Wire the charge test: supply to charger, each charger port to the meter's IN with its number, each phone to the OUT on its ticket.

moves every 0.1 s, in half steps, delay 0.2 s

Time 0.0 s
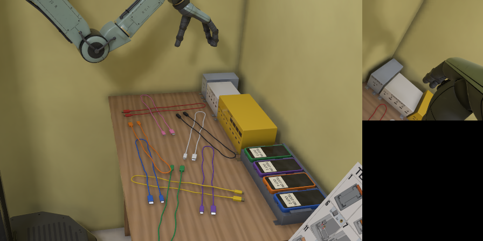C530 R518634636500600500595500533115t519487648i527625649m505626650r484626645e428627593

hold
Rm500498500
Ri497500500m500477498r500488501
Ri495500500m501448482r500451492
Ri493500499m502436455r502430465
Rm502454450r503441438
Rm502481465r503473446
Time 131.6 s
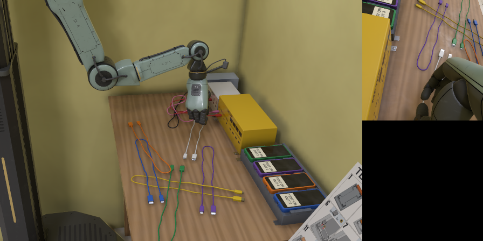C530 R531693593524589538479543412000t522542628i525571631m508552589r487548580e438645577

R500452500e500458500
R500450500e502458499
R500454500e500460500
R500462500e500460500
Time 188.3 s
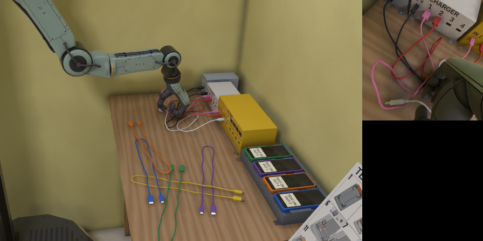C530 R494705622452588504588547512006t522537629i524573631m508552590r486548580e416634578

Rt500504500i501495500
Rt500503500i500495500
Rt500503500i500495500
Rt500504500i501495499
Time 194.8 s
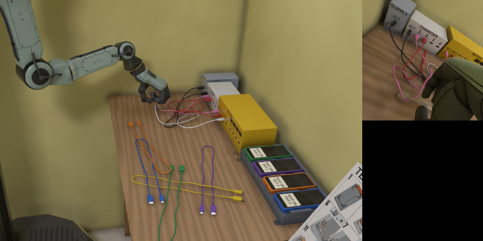C530 R481699627498600504600502498008t522537629i524575631m508553590r487549580e384643568

Rt500502500i500498500
Rt500505500i501495500
Rt500505500i501495500
Ri501495500
Rt500502500i500495500
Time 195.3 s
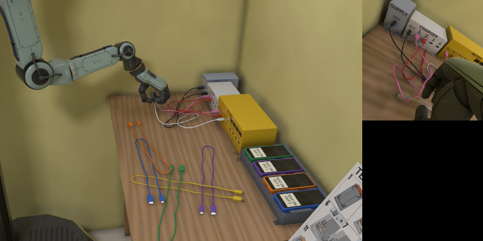C530 R481699627498600504600502498005t522539629i524574631m508553590r487549580e384643568

Rt500502500i500495500
Rt500503500i501495500
Rt500504500i501495500
R501498502t500504500
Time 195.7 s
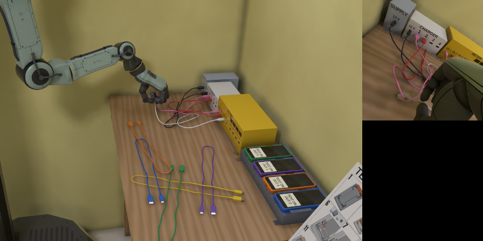C530 R481699627498600504600502498000t522543629i525567631m508552590r487549580e384643568

R503494505t500504500i500496499
R503490510t500504500i500495499
R505484513t500505499
R508476516t500501499i500499499
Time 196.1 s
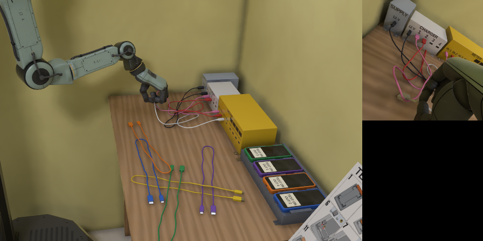C530 R481698628498600504600502498000t522547629i525563631m508552590r487549580e384643568

R508468516t501507496i502493495m500500499r500500499
R507462512t502513493i503488492m500500496r500500496
R502458508t502517490i503484489
R499458503m500500496r500500496
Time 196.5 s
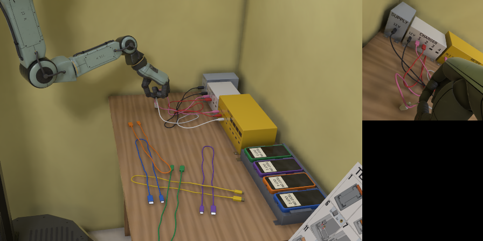C530 R483693631498600504600502498000t522547630i525563632m508553589r487549579e387643571

R497464499m500500496r500500497
R497468499m500500496r500500497
R497474499m500500496r500501497
R496480497m500500496r500501497
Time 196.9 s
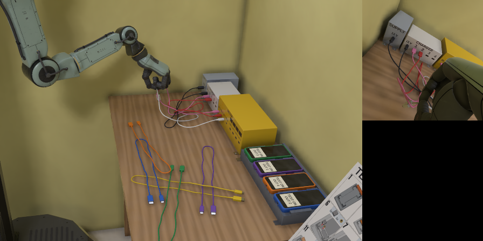C530 R483684632498600504600502498000t523548630i526563632m508553584r487549574e388642572

R497484499m500500496r500501497
R497490499m500500497r500501497
R500494500m500501497
Rr500501498
